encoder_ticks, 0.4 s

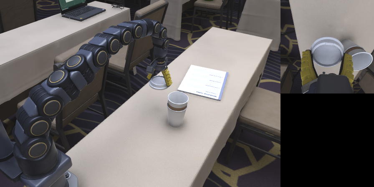R joints 15 23 -7 8 5 26 -3, 560 -49 923, 1 0 -100, 0 -100 0, 66. Camera -185 -460 1483, 66 45 -60, 56 -83 0
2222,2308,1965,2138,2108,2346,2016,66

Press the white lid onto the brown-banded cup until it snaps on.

2273,2290,1997,2146,2093,2355,1905,63
